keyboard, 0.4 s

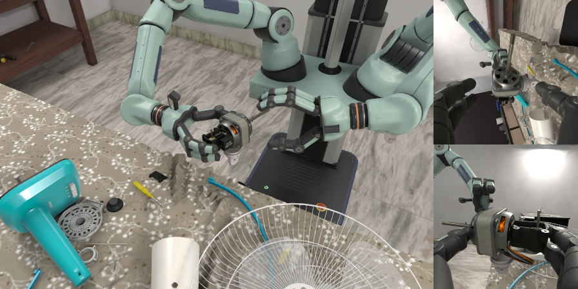R 16 543 619, 87 -7 -49, -49 2 -87, 111, tips 0 -67 176, 15 69 178, -15 63 178. L 128 514 624, -95 26 19, 25 96 -7, 103, tips 0 64 177, 15 -62 178, -15 -62 178. Camera 777, -1 68 73, 100 1 0

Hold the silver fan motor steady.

R> x15 L> a37 f13 w8 i1 j2
